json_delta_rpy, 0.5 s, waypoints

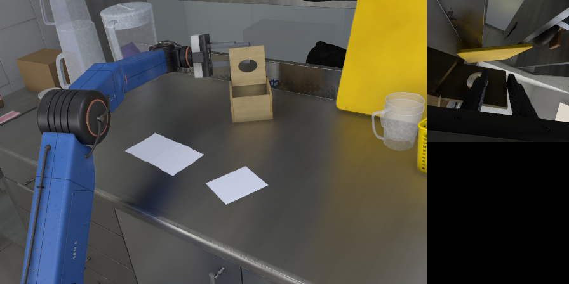R 1156 26 1012, 43 -90 5, 18 14 97, 38. Camera 221 -695 1432, 61 59 -52, 64 -76 -11

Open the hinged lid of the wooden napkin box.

{"arm": {"position": {"x": 5.4, "y": 2.8, "z": -4.6}, "rotation": {"roll": -1.7, "pitch": 3.3, "yaw": 0.1}, "grip": 0.39}}
